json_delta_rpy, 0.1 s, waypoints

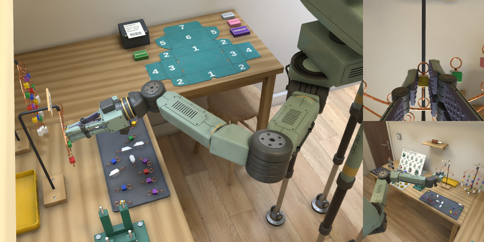R 908 -72 237, 98 1 -21, -1 100 0, 13. Base. Camera 813 715 983, -19 -68 -71, -95 30 -4

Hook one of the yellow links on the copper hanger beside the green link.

{"arm": {"position": {"x": 0.1, "y": 0.0, "z": 0.4}, "rotation": {"roll": -0.1, "pitch": 0.4, "yaw": 0.1}, "grip": 0.19}, "base": {"forward": -0.2, "left": 0.0, "turn_left": 0.0}}
